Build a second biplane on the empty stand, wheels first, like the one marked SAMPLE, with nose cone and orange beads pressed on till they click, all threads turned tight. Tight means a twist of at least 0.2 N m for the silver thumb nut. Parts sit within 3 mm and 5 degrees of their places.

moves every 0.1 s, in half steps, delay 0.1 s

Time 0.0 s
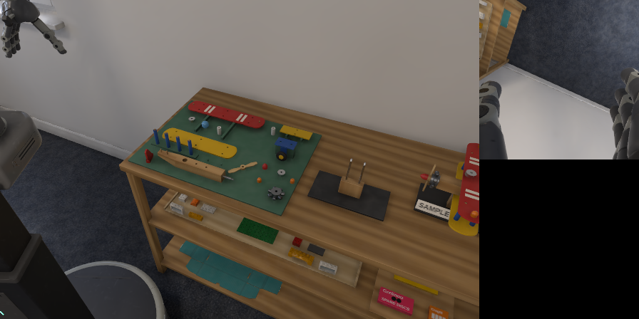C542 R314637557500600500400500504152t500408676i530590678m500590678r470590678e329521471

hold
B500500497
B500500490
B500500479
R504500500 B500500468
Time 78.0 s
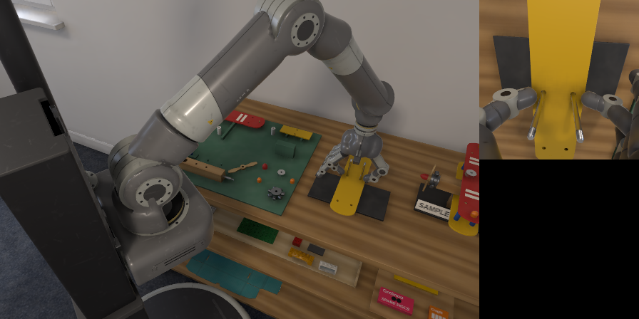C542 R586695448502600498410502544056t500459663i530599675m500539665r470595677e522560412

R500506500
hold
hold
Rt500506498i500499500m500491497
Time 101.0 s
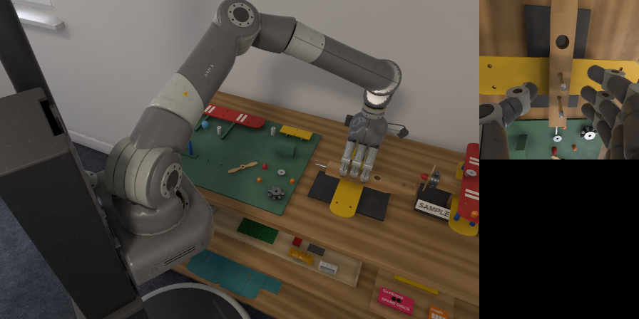C542 R587683448496600493456492411072t500452680i530557682m500548682r470557682e497579453

Rt500466496i500546483r500546483
Ri500525486r500525486
Rt500489496i500512491m500507498r500512491
Rt500493497i500510492r500510492
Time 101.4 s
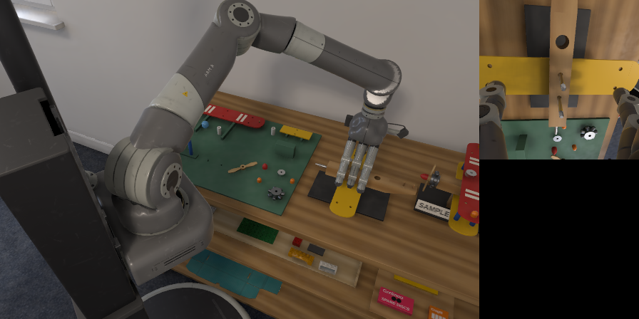C542 R587683448496600493456492411152t500412678i530616664m500589679r470616664e497579453

Rt500500498m500497499r500507494
R494492504500492500500t500511499m500488499
R488484509500482500500m500489500
R477476517500468500500t500511499m500489499
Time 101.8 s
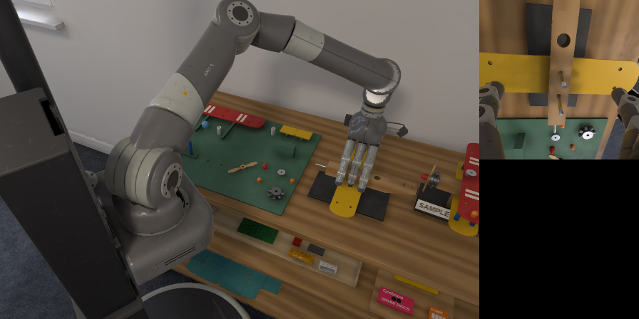C542 R586682449497600493460492409144t500415677i530624657m500582678r470624657e496579453

R469474525500454500500t500508500m500489500
R458474530500442500500t500507500m500489500
R450476534500432500500t500506500m500488500
R448482538500428500500t500506500m500488500
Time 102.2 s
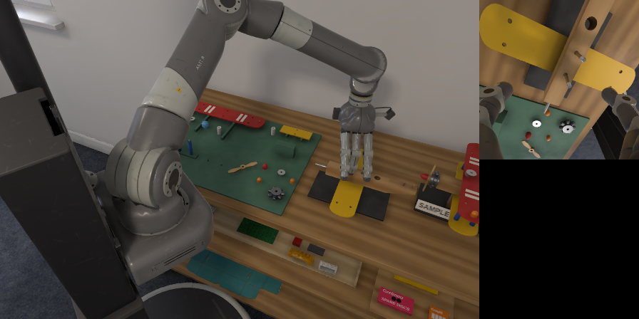C542 R578676455500600492498492400121t500425676i530625657m500569678r470625657e489570452

R448488538500426500500t500507500m500488500
R448490536500426500500t500508500m500488500e461460484
R448492536500428500500t500509499m500488500
R448494538500428500500t500509500m500488500
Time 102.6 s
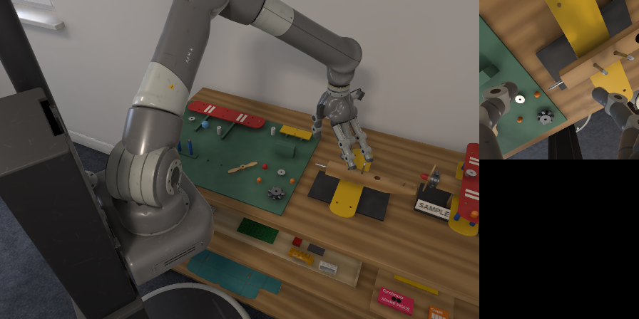C542 R567673463505600494553493416100t500432676i530625657m500555678r470625657e479559448

R450496538500428502500t500509500m500488500
R450498536500428502500t500509500m500488500
R448498536500428500500t500510500m500488500
R448498536500428500500t500510500m500488500
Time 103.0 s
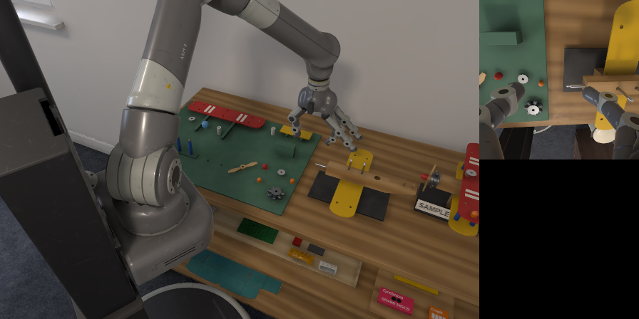C542 R555673472507600497591493458076t500441676i530625657m500541678r470625657e474551443

R448498536500428502500t500510500m500495500
R450500536500428502500t500511500m500495500
R450502536500428502500t500512500m500497500
R450500538500428502500t500512500
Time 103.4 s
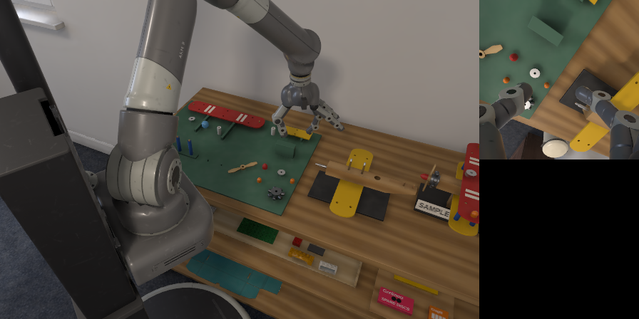C542 R544673480507600501599493515057t500453676i530625657m500533678r470625657e472545437

R450502536500428502500t500512500m500498500
R450502536500428500500t500502499m500496499e496490490
R448502536500428500500t500504499i500496503m500492498r500496503e496494492
R448504538500428502500i500500499m500499500r500501500e502496492
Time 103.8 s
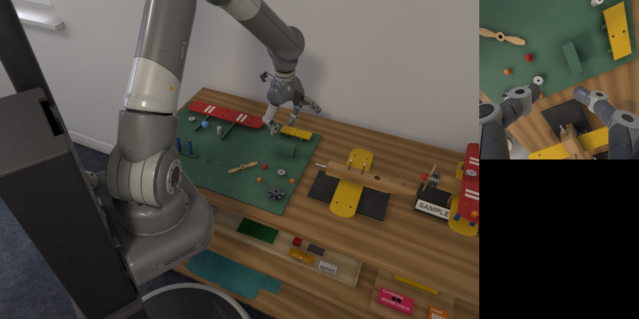C542 R532673488505600504575493566043t500462676i530625657m500529678r470624657e472543434

R450506536500428502500t500506499i500499501m500496499r500499501
R452504536500428502500t500502500i500503498m500504501r500502499
R450504536500428500500i500501499m500501500
R450506538500428500500t500502501i500501500m500504501
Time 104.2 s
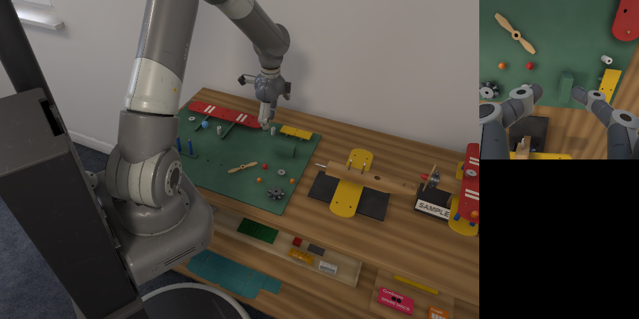C542 R521674497502600506527494596038t500466675i530625657m500527677r470625657e473542433

R450506538500426502500
R450508536500428502500
R450508536500428500500
R448506538500428500500
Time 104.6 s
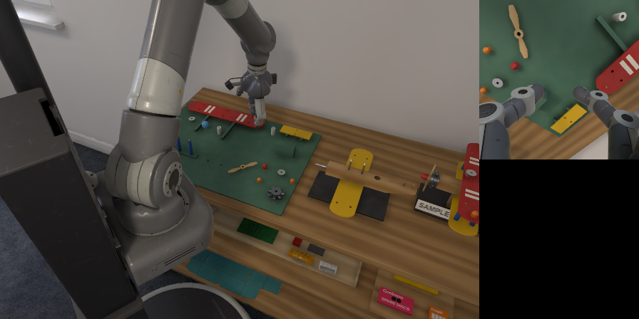C542 R510676505498600505471495595039t500467676i530625657m500530678r470625657e475544434

R450508538500428500500e503514518
R450510538500428500500e501516520
R448510538500428500500e505518520
R450510538500426500500e507520520
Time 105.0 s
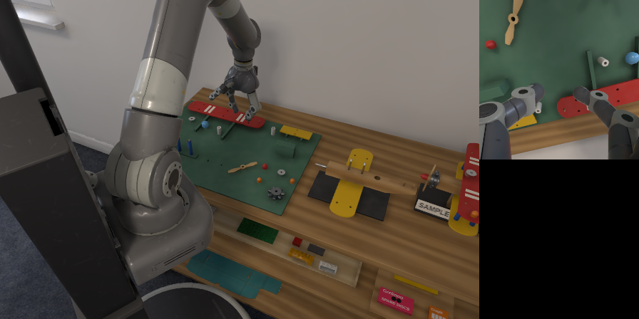C542 R498678513496600503423495564039t500468676i530625657m500530678r470625657e476547437

R452510538502426500500e505522520
R448514538500428500500
R448514538500428500500
R448514538500428500500
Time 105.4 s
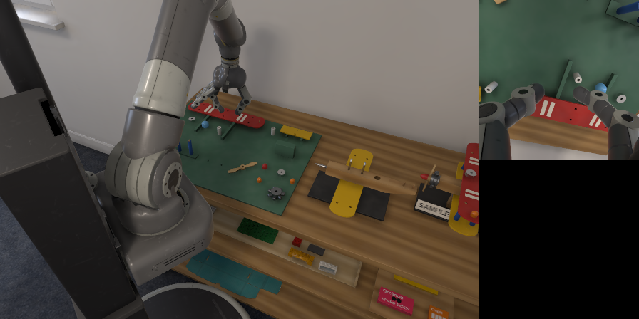C542 R487681522495600500401496512039t500468676i530625657m500530678r470625657e477552442

R450516536502428500500
R448518538502426500500
R448520538500428500500
R448526538500428500500
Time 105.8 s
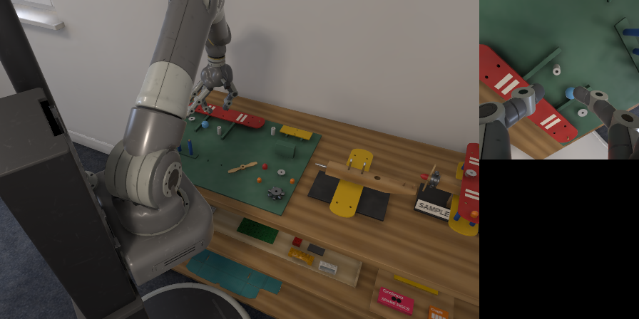C542 R475684530496600498410496456039t500468676i530625657m500530678r470625657e477559449

R452530536502430500500
R458532530502438500500
R465532526502450500500
R473528519500466500500
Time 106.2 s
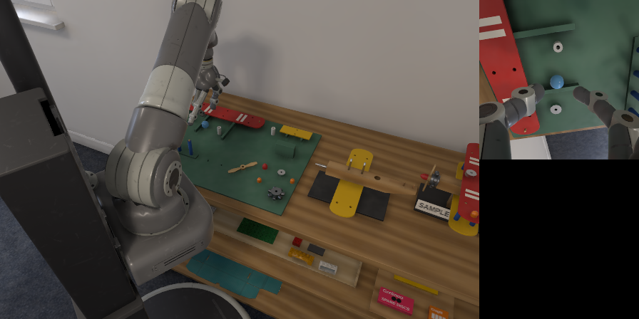C542 R465691538498600496444496418039t500468676i530625657m500530678r470625657e476569456

R486522509500480500500
R494510504502490500500
Re494496500
hold
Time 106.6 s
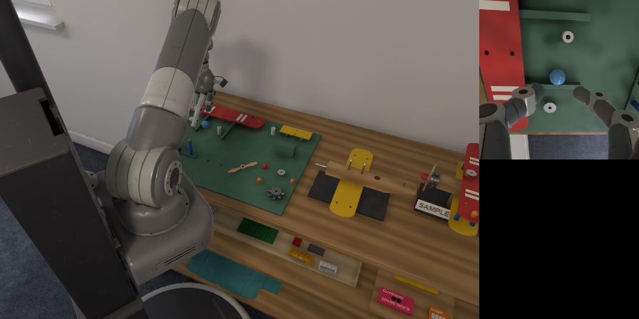C542 R462695540498600496456496410039t500468676i530625657m500530678r470625657e475574459

hold
hold
hold
hold
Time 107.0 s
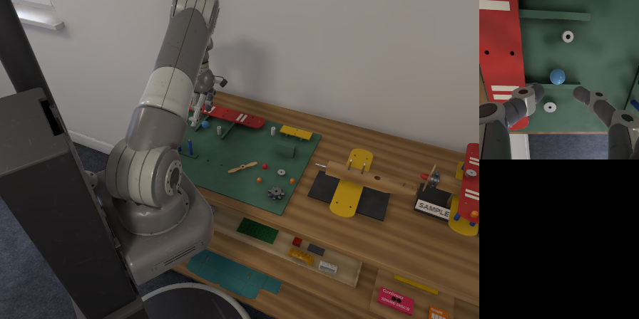C542 R462695540498600496456496410039t500468676i530625657m500530678r470625657e474573459

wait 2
R500506500
R500514500
R500524500
R500532498
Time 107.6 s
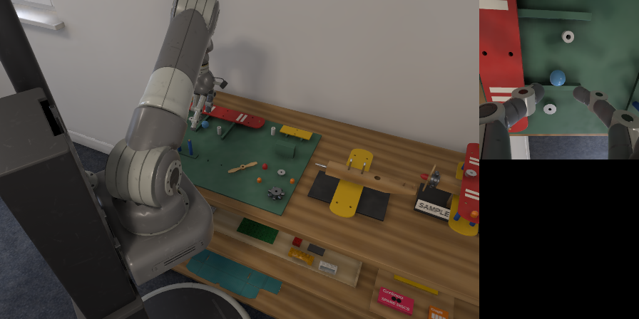C542 R462696540498600496456496411039t500468676i530625657m500530678r470625657e474574460

R500540498
R500542500
R500536500
R500526500
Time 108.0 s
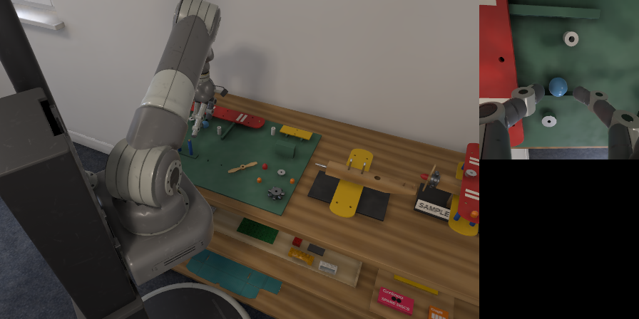C542 R462705540498600496456496410039t500468676i530625657m500530678r470625657e474579462

R500516500
R500510500
hold
hold
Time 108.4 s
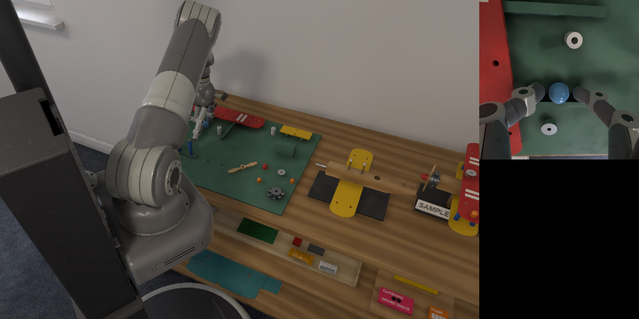C542 R462709540498600496456496411038t500468676i530625657m500530678r470625657e474582463

Rt500505500m500496500
Rt500512500m500488500
hold
Rt500503499i500499501m500496499
Rt500505498i500495505m500492497r500497503
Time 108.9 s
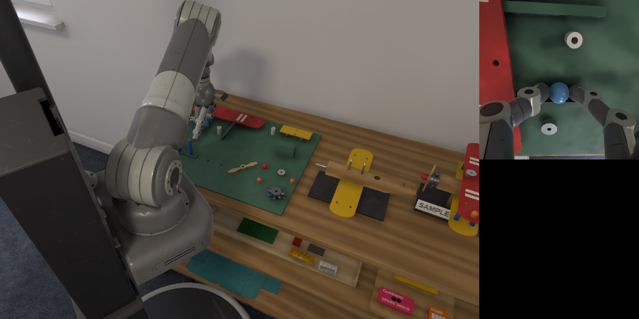C542 R462709540498600497456496410024t500475677i530625657m500523679r470625657e474582463

Rt500508496i500493506m500486494r500493506
Rt500509497i500493506r500491508
R500496498t500510497i500492506m500486495r500492507
R500492500i500492506r500492506
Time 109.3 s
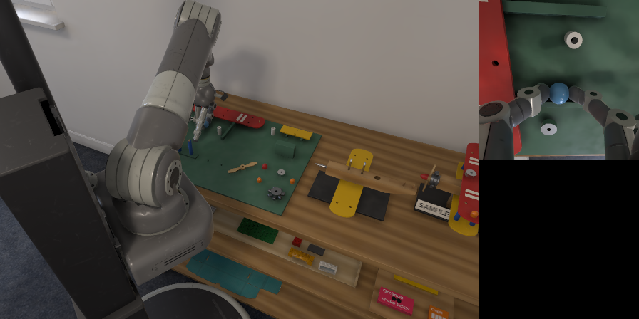C542 R462709540498600496456496410023t500476675i530619662m500522677r470619662e474582463

R500482500i500492506r500492506
R500472500i500492505r500494504
R500466500i500492505r500495504
R500466500i500493504r500497502
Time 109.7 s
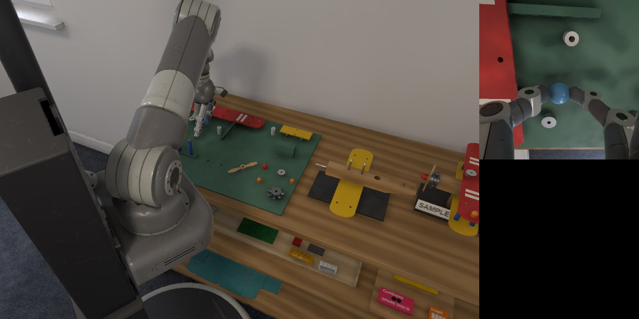C542 R462705540498600497456496410023t500476675i530608670m500522677r470609669e474580462

R500472500i500492504r500498501
R500482498
Ri500494503r500502499
R502498500i500494503
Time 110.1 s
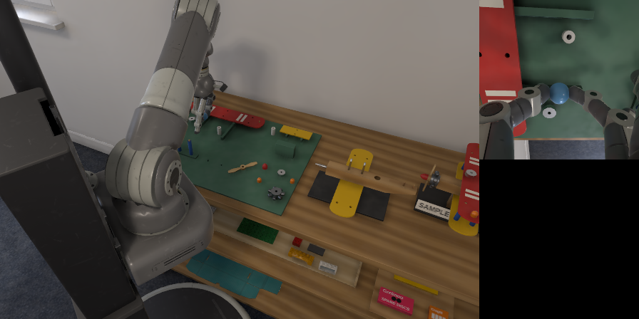C542 R462699540498600497456496410023t500476675i530600674m500522677r470603674e474576460

hold
hold
R506490494500504500500
R515478489500508500500
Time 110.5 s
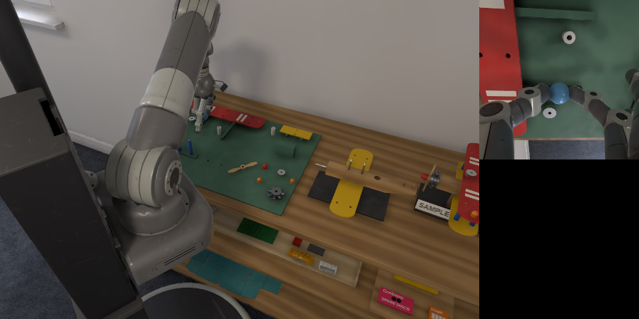C542 R462699540498600496456496410023t500476675i530595676m500522677r470606672e474576460

R529466479500518500500
R542458470500528500500
R556454459500536500500
R568452451500544500500
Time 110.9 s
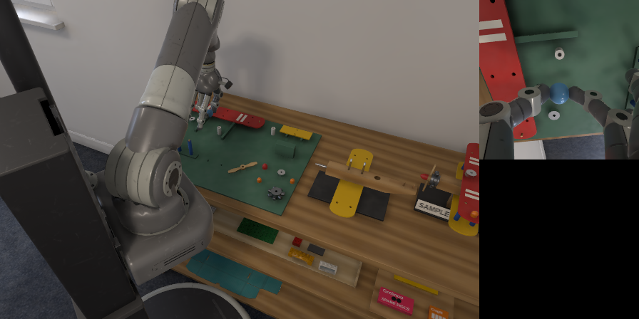C542 R468693535498600497444496417023t500476675i530595676m500522677r470606672e477568455

R575456448498548502500
R577462446498550502500
R581466444498550500500e514456455
R581468442498550500500e510458456
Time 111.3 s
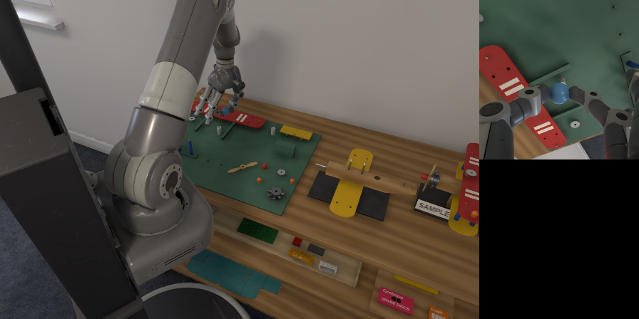C542 R487682522496600498415496447023t500476675i530595676m500522677r470606672e483557445

R579470442498552500500
R581472442498552500500
R581474444500552500500
R581476444500552500500
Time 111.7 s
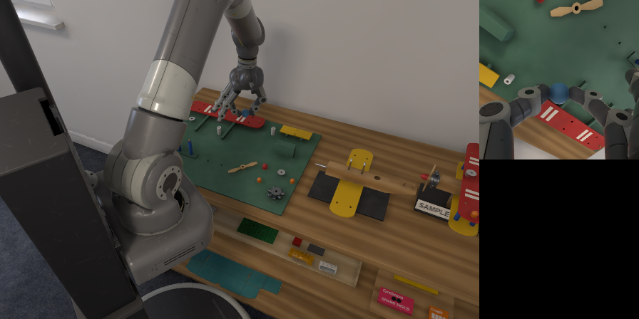C542 R505675509496600500401496485023t500476675i530595676m500522677r470606672e486548435

R583478442498552500500
R583480442498552500500
R581480442498552500500
R583480440498552500500
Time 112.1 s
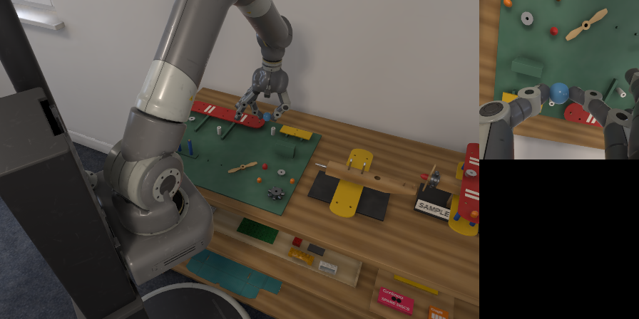C542 R521671498496600501402496521023t500476675i530595676m500522677r470606672e489543426

R583484440500552500500
R583486442500552500500
R583486442498552500500e509498484
R581488442498554500500
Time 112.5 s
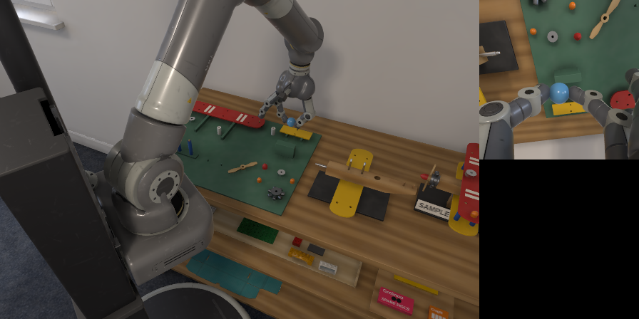C542 R542667483497600503422496563023t500476675i530595676m500522677r470606672e492541420

R581490442500554500500
R585490440500552498500
R585494438500552498500
R583498440500554500500
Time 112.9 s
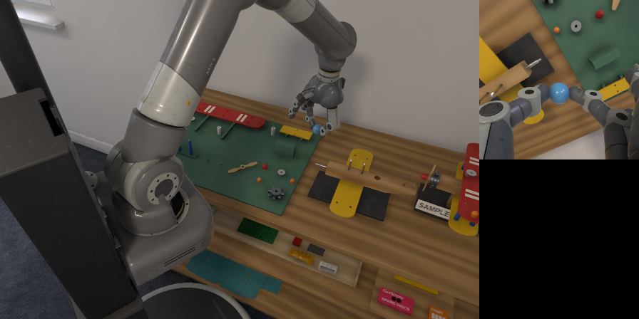C542 R560665470498600504454496589023t500476675i530595676m500522677r470606672e496541417

R583500442500554500500
R583504440498554500500
R583508442500554500500
R583514442500552498500
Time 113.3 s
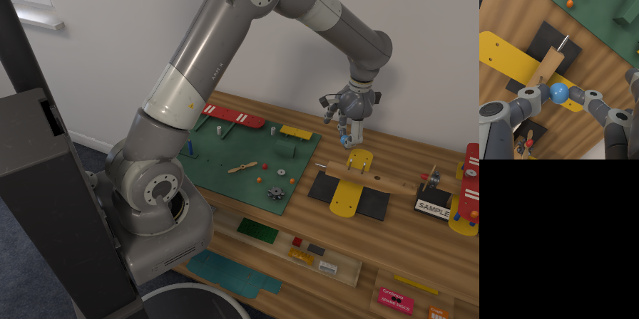C542 R577665458499600504490496599023t500476675i530595676m500522677r470606672e503545415

R579526444500550498500e538534508
R571536449500546498500
R558542459500536498500
R544544468500528498500
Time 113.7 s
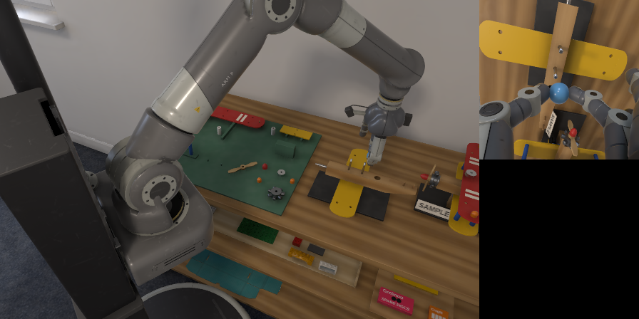C542 R596671445501600504533496594023t500476675i530595676m500522677r470606672e512553416

R527538481500518498500
R514526491500508498500
R506512496
hold
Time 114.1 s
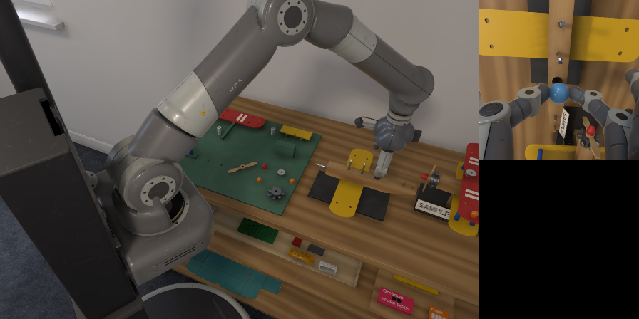C542 R601679441501600503543496590023t500476675i530595676m500522677r470606672e518559417

R498500500500500500500
hold
hold
R500504500
R498508500
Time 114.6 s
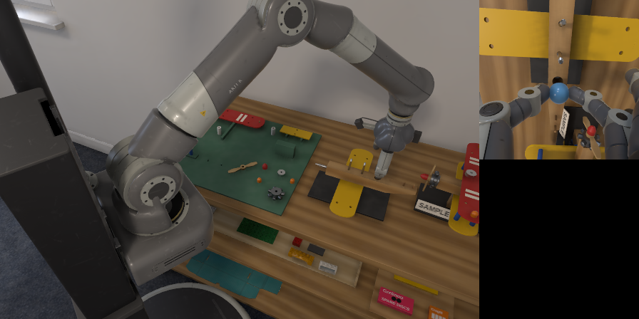C542 R601679441502600503544496590023t500476675i530595676m500522677r470606672e518559417

R498514500
R498518500
R500518500
R500516500
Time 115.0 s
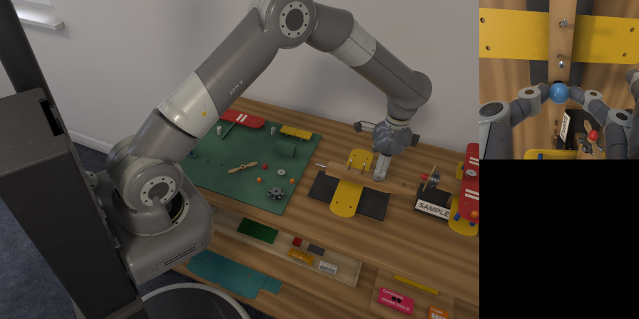C542 R601682441502600503543496590023t500476675i530595676m500522677r470606672e519560417

R500512500
R500508498
R500504500
R500502500
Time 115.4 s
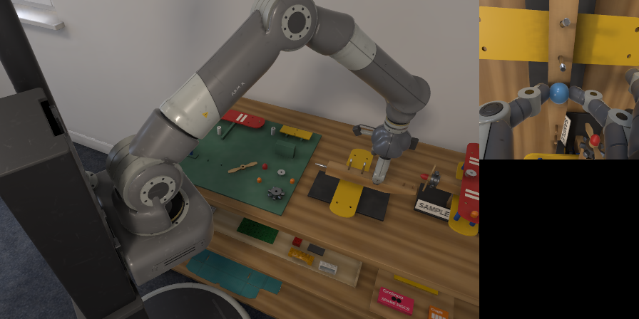C542 R601685440502600503543496590023t500476675i530595676m500522677r470606672e520561418

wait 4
R498500500
hold
hold
hold
